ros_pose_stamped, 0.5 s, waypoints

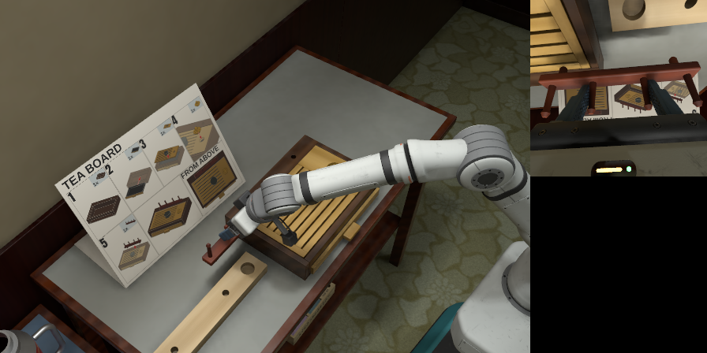R 629 431 136, 53 5 -85, -10 100 0, 81. Base. Camera 39 957 1224, 45 -47 -76, -73 -68 -1
pose: {position: {x: 0.6290, y: 0.4311, z: 0.1357}, orientation: {x: -0.047, y: 0.960, z: 0.014, w: 0.277}}
gripper: {position: 0.0805}
base: {forward: 0.0000, left: 0.0000, turn_left: 0.000}

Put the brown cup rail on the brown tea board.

pose: {position: {x: 0.6864, y: 0.2675, z: 0.1375}, orientation: {x: -0.046, y: 0.960, z: 0.012, w: 0.277}}
gripper: {position: 0.0707}
